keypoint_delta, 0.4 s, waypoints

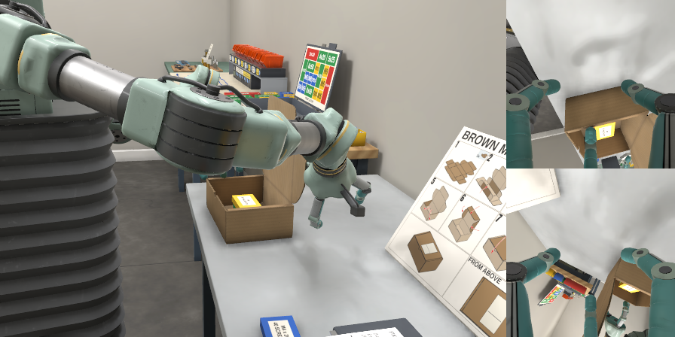R 163 357 968, 16 71 69, -99 11 12, 92, tips 0 -54 147, 47 27 147, -47 27 147. L -74 401 1290, 21 95 -24, 80 -3 60, 93, tips 0 54 146, 47 -27 147, -48 -28 147. Base. Camera 478, 1 29 96, 100 -2 0

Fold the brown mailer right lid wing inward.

R467503493518481502513503504t500500500i500500500m500500500 L501509494484503503508505519t500500500i500500500m509502502 B500500500
